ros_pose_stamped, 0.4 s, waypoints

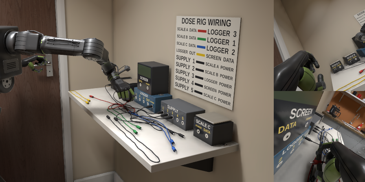R 283 -641 38, -1 -28 -96, -70 -68 21, 0, tips 16 35 106, 26 54 107, 7 45 62, -10 43 55, -23 42 50. L 409 -64 168, 40 -71 -59, -42 43 -80, 9, tips 18 -30 106, 17 -65 108, 6 -43 74, -10 -40 66, -22 -39 60. Base. Camera -1178 -1131 504, 93 28 -25, 29 -96 1
right_pose: {position: {x: 0.2833, y: -0.6414, z: 0.0376}, orientation: {x: 0.916, y: -0.373, z: 0.050, w: 0.135}}
right_gripper: {position: 0.0000}
right_thumb: {thumb_x: 0.0161, thumb_y: 0.0355, thumb_z: 0.1061}
right_index: {index_x: 0.0263, index_y: 0.0538, index_z: 0.1069}
right_middle: {middle_x: 0.0066, middle_y: 0.0449, middle_z: 0.0618}
right_ring: {ring_x: -0.0102, ring_y: 0.0434, ring_z: 0.0550}
right_little: {little_x: -0.0225, little_y: 0.0417, little_z: 0.0505}
left_pose: {position: {x: 0.4089, y: -0.0643, z: 0.1684}, orientation: {x: -0.292, y: 0.841, z: -0.448, w: 0.081}}
left_gripper: {position: 0.0092}
left_thumb: {thumb_x: 0.0176, thumb_y: -0.0298, thumb_z: 0.1061}
left_index: {index_x: 0.0175, index_y: -0.0646, index_z: 0.1080}
left_middle: {middle_x: 0.0062, middle_y: -0.0434, middle_z: 0.0741}
left_ring: {ring_x: -0.0098, ring_y: -0.0400, ring_z: 0.0661}
left_little: {little_x: -0.0216, little_y: -0.0393, little_z: 0.0595}
base: {forward: 0.0000, left: 0.0000, turn_left: 0.000}

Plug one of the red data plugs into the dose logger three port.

right_pose: {position: {x: 0.2834, y: -0.6412, z: 0.0378}, orientation: {x: 0.917, y: -0.373, z: 0.050, w: 0.135}}
right_thumb: {thumb_x: 0.0211, thumb_y: 0.0465, thumb_z: 0.1001}
right_index: {index_x: 0.0206, index_y: 0.0449, index_z: 0.1007}
right_middle: {middle_x: 0.0066, middle_y: 0.0449, middle_z: 0.0628}
right_ring: {ring_x: -0.0104, ring_y: 0.0441, ring_z: 0.0552}
right_little: {little_x: -0.0222, little_y: 0.0417, little_z: 0.0507}
left_pose: {position: {x: 0.4087, y: -0.0641, z: 0.1685}, orientation: {x: -0.292, y: 0.841, z: -0.448, w: 0.082}}
left_gripper: {position: 0.0091}
left_thumb: {thumb_x: 0.0176, thumb_y: -0.0299, thumb_z: 0.1058}
left_index: {index_x: 0.0173, index_y: -0.0646, index_z: 0.1072}
left_middle: {middle_x: 0.0061, middle_y: -0.0434, middle_z: 0.0738}
left_ring: {ring_x: -0.0098, ring_y: -0.0404, ring_z: 0.0659}
left_little: {little_x: -0.0214, little_y: -0.0393, little_z: 0.0595}
base: {forward: 0.0001, left: -0.0001, turn_left: 0.000}
